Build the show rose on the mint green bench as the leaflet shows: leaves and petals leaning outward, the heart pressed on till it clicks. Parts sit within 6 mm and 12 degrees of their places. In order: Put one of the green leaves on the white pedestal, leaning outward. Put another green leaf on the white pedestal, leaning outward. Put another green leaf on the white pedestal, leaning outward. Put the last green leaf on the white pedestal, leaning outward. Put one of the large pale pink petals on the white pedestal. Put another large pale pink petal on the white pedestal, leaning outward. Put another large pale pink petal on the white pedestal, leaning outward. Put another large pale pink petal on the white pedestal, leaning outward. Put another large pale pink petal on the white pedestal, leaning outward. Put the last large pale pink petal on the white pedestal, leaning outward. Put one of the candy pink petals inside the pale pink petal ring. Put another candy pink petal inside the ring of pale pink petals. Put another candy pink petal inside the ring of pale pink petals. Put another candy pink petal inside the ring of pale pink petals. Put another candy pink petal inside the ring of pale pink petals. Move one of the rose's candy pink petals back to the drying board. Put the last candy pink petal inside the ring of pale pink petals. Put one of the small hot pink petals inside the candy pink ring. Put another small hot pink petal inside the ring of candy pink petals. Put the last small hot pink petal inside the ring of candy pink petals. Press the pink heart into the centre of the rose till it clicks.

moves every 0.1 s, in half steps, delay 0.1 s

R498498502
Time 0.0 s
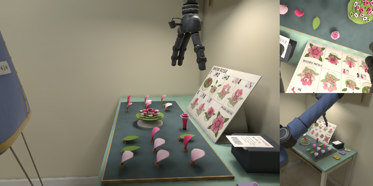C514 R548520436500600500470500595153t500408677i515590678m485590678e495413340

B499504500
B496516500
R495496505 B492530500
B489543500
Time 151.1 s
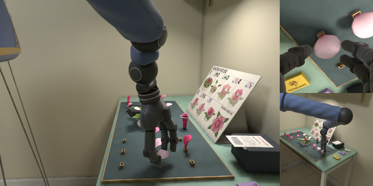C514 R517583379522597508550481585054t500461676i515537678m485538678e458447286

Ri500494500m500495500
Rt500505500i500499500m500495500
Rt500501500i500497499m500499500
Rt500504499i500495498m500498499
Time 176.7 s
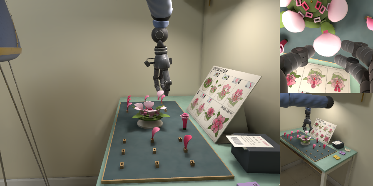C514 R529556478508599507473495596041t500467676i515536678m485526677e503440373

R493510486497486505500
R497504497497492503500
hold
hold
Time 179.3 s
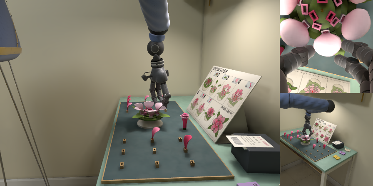C514 R527570474512599509465495594042t500467676i515536679m485526677e501448366

Rt500497500i500502500m500504500
Rm500503500
R498494502
R498488502t500497500
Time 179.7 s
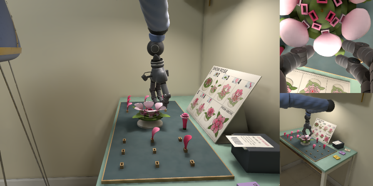C514 R527570474512599509465496594046t500466676i515538679m485529677e501447367

R497474503
R499462512500502498500i500498499m500503500
R503460542503508497500m500505501
R507468573503516495500m500505501
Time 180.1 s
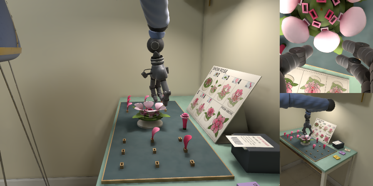C514 R527566475513599510466495594049t500463676i515538678m485530677e501445367

R511482603504520491500i500499500
R515492620506524489500e506510608
R516498628507526487500
R516496626505526487500
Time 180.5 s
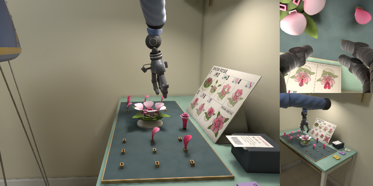C514 R530562495519598511479493598050t500463676i515536678m485535678e503446384

R514496626505528487500m500501500
R516496626505528485500e482512633
R516498626505526485500
R515498630503526484500
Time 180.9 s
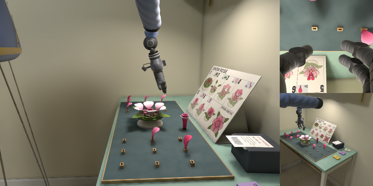C514 R535562521529595509499491600051t500463676i515536678m485535678e501449411

R513506621503524484500
R511520604503520486500
R507536565502514490500
R504544531e473528549
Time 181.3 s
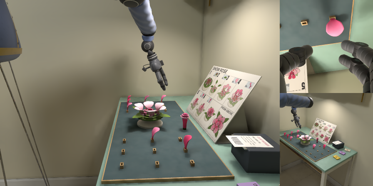C514 R538564546538592505516489598051t500463676i515536678m485536678e492453440

R501536506
R500518500501500496500
R498506498
hold
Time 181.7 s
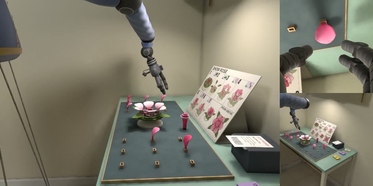C514 R539572551541591504518488598051t500463676i515536678m485536678e488457447

hold
hold
R498504500t500501500i500499500m500499500
R498512500t500504500i500496500m500497500
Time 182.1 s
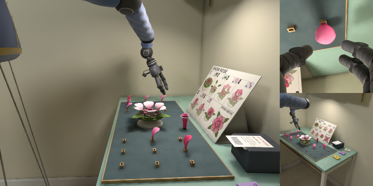C514 R539572551541591504518488598051t500463676i515536678m485536678e488457446

R496524501500498502500t500501500i500499500m500499500
R496530501t500504500i500497500m500497500
R496526499t500498500i500501500m500501500
R498518500
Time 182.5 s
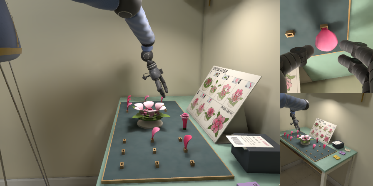C514 R539578550540591504517488598045t500466676i515534678m485533678e487460447

R498510500
R498506500
hold
hold
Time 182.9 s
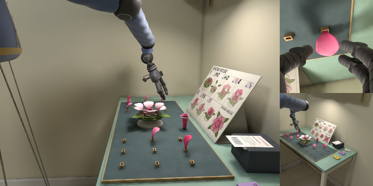C514 R539580550540591504517488598049t500464676i515535678m485535678e487462447

hold
Rt500504500i500495500m500496500
R496496501
hold
Rt500504500i500495500m500496500
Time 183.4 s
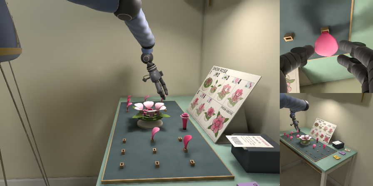C514 R539580550540591504517488598043t500466676i515531678m485532678e487462447

R498498502t500499500i500501500m500496500
Ri500501500
Rt500502500i500498499m500501500
Rt500506499i500494499m500499500
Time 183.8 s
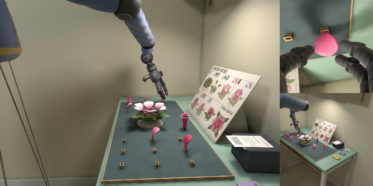C514 R539580550540591504517488598042t500466676i515532678m485528678e487462447

Rt500509498i500493498m500497499
hold
Ri500492498m500497499
Rm500498500
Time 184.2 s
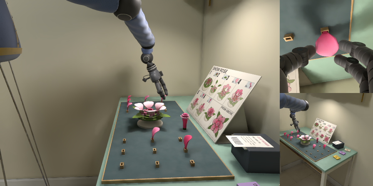C514 R539580550540591504517488598038t500469676i515531678m485526677e487462447

Rt500506499
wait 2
R493494503497502493500
R491492504494504489500
R491486504t500507499i500490499m500499500
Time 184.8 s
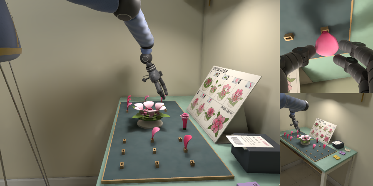C514 R539580551543590502518489598037t500469676i515531678m485524677e486462448

R495478503498500498500
R498464500500488502500
R498450498499476504500
R501430496499470506500e529444459
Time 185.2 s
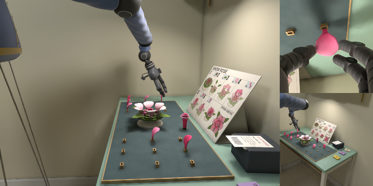C514 R538575551544590503513490599036t500469677i515531679m485524677e487460448

R499414494499466506500
R494406480498464508500
R488414459498462508500
R484448429498462508500
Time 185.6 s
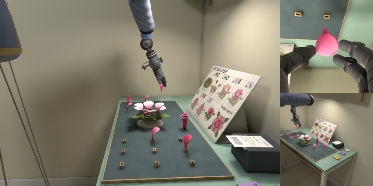C514 R537557548538591513488491599036t500469677i515531679m485523677e494446436

R479478406496462507500e534474380
R475496397496464507500e525484381
R473498394496464509500e521486380
R473500394494462509500e515488382
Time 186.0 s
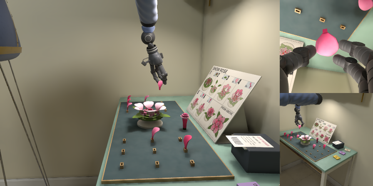C514 R533552528530593521462492592036t500469677i515531679m485523677e501439412

R471502394494462507500e508492383
R475494398494464507500e503486388
R471502394494462507500e500486394
R473502396494462507500
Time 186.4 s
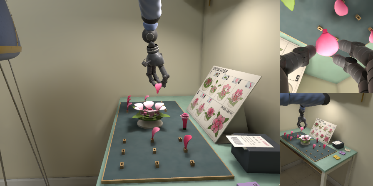C514 R527552506520595524438493578036t500469677i515531679m485523677e504435387

R473498396492462507500
R473494394493462505500
R473500396493464505500e486484411
R473500396493464505500e483478417
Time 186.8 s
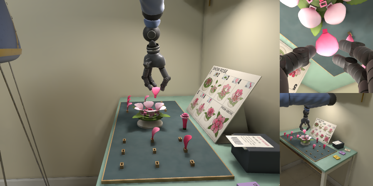C514 R521553483511596524419494559036t500469677i515531679m485523677e502432365

R475498398491462502500
R475500405491462502500
R478496420491464502500
R484496441491464502500i500489497
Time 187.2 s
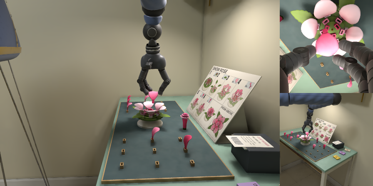C514 R516553462503598521406496534036t500469677i515531679m485523677e498427348

R489498465491460502500
R497498487494444501500e504478511
R500498498498428500500e506474528
R500496502498416500500
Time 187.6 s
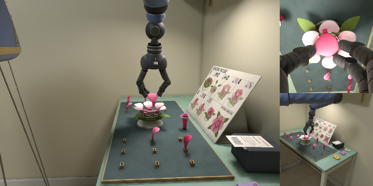C514 R515553456496598517400496498036t500469677i515531679m485523677e497423345

R500496502498408502500
R500496502500404502500
R499496504500404500500e511466562
R499496504500404500500
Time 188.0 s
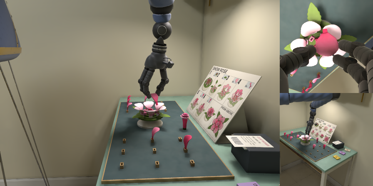C514 R515553455486598510424496435036t500469677i515531679m485523677e499417354

R497496503498400500500
R497496503498398500500e507458581
R497496503500396500500
R497496503500396500500
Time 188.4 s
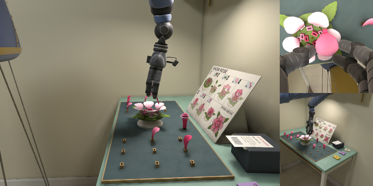C514 R515553456482598498489496401036t500469677i515531679m485523677e501408369

R498498502498394498500e497456583
R497496503498394498500
R495496503498394500500
R493496503498392500500e488456567
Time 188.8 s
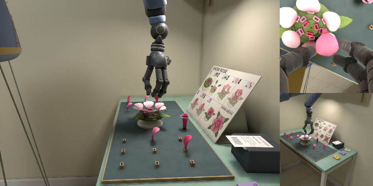C514 R515553456490599486563496422036t500469677i515531679m485523677e500398386

R495496503500394500500
R496496501500410500500
R496496501500436500500e497494516
R498496500500456500500
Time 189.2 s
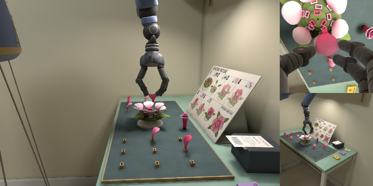C514 R514553456501598483598496483036t500469677i515531679m485523677e497388397

R496498501500464500500e493486521
R495498503495470497500e479462569
R495502505479482493500e483488599
R496504509468492489500e497536593
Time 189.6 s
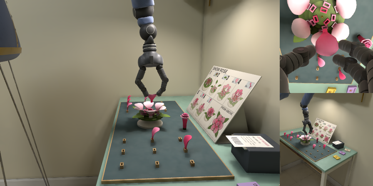C514 R514553455507598480600495508036t500469677i515531679m485523677e495383404

R496510507464498488500e507572583
R497508503468500489500e505570573
R496504501481500494500e503546546
hold
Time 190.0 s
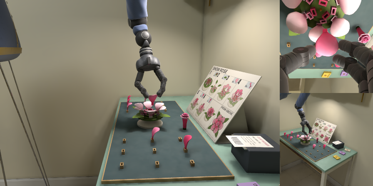C514 R515555456514590459599490513036t500469677i515531679m485523677e494392421

hold
hold
R498498502498500500500
R498500502
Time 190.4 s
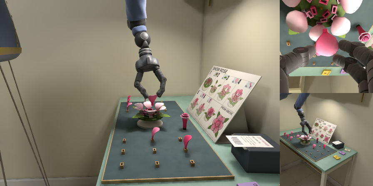C514 R514555456515590458599490513036t500469677i515531679m485523677e494394423

R498508502500500500500
R496516501502500500500
R496526501
R498528502504500501500
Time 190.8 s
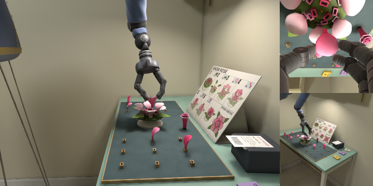C514 R514558456514590458599490513036t500469677i515531679m485523677e495396423

R497524503
R498516502
R498512502
R498510502502500498500
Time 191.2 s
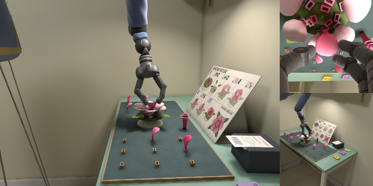C514 R514563456514590459599491513036t500469677i515531679m485523677e496400423

R496510501
R496510499
R498508502
hold
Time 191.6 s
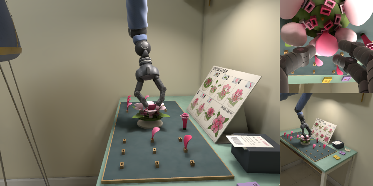C514 R514566456514591460599490512036t500469677i515531679m485523677e496402423

hold
hold
R498498500t500504499i500494498
R500498500t500501500i500499500e498502510
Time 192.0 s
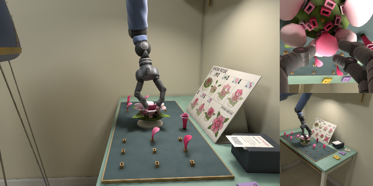C514 R514566456514591460599490512036t500469677i515531679m485523677e496403423

Rt500499500i500501500m500501500e498502510
Rt500497500i500502500m500503500
Rt500497500i500503500m500504500
R498496502
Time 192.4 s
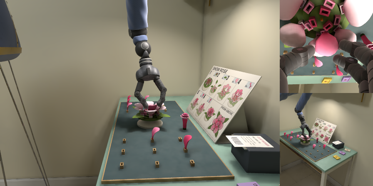C514 R514566456514591460599490512040t500467677i515533679m485525677e496402424

R498492502i500501500m500505501
R498486502i500499500m500505501
R497474505500506500500
R498464512500516500500i500498499m500503500
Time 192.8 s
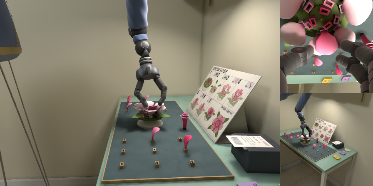C514 R514565456514591460599490512045t500465677i515534679m485530678e496401424

R500464531502546500500i500499499m500502500
R501470551502576500500
R503484562504594501500
R501494564504598499500
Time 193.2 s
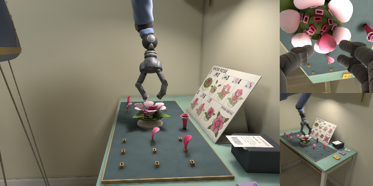C514 R514558464497591460595490472045t500465677i515533678m485532678e496402423

R499498561503596497500
R497498561503596497500
R497498561505598497500
R498500559505598497500
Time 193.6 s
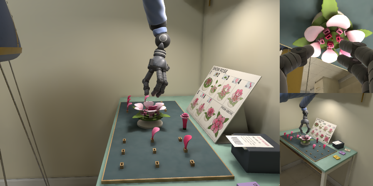C514 R514558478474593473552490415045t500465677i515533678m485532678e500415418

R498500557503596497500
R496500558501596496500
R495498560501594496500
R494498558501592494500
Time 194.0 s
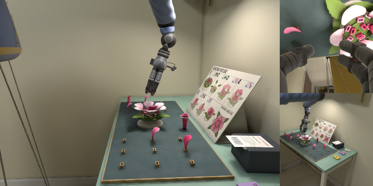C514 R514558491465594496483489402045t500465677i515533678m485532678e503428406

R494498556501592494500e504554435
R494498558501592496500
R493498560501592496500
R491500560499592496500
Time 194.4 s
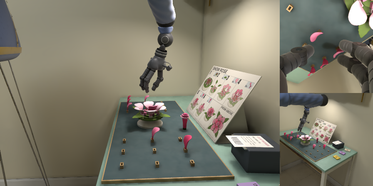C514 R514558503473595517424490436045t500465677i515533678m485532678e503439393

R491498560498590498500
R491498561498592498500
R491498561497592497500e494538517
R491498561497590497500e494530536
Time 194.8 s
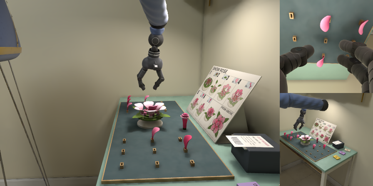C514 R514558516490596527400490499045t500465677i515533678m485533678e502450389

R491498561496588499500e493530552
R491498560496588499500e491530563
R493498560498588500500e488526575
R493498562498588500500e485520591
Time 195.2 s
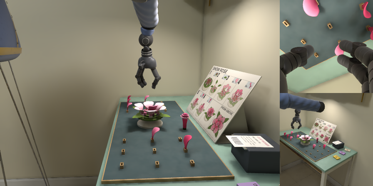C514 R513558528508597525421491560045t500465677i515533678m485533678e501456400

R493498562496588501500e480516604
R493496562496588501500e474514613
R493500564498590502500e468508620
R493520562498588502500e466484624
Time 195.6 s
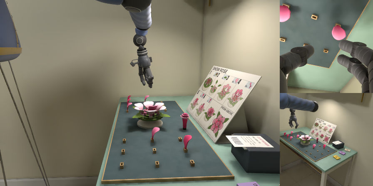C514 R513558541518597514475491596045t500465677i515533678m485533678e497460420

R495542554498578502500e464462623
R496550536498550500500e472454592
R497550514500518498500e486470548
R500536500e494488517
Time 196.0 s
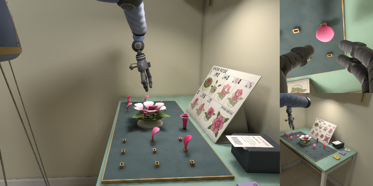C514 R513568550521598503521492597045t500465677i515533678m485533678e490454443

R499518496
hold
R496500499500500500500
hold
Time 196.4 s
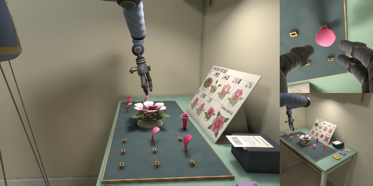C514 R513572550521598504521492597045t500465677i515533678m485533678e490452445

hold
R498504502t500499499i500502500m500502500
R498512500
R496522499t500499500
